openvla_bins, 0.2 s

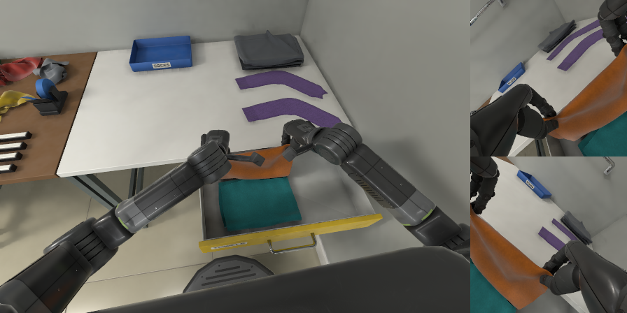R 163 -34 686, -6 41 91, -33 -87 37, 2, tips 17 37 125, 21 54 127, 4 53 125, -13 47 121, -27 49 109. L -36 -6 668, 0 40 92, -1 92 -40, 4, tips 17 -34 125, 22 -53 126, 8 -52 126, -13 -48 122, -28 -49 109. Base. Head -10 56. Camera 1433, 0 -55 -83

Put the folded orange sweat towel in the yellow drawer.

129 139 134 126 129 127 0 128 128 128 128 128 128 128 128 128 128 128 128 128 128 128 129 139 133 125 128 128 0 128 128 128 128 128 128 128 128 128 128 128 128 128 128 128 128 128 128 128 128
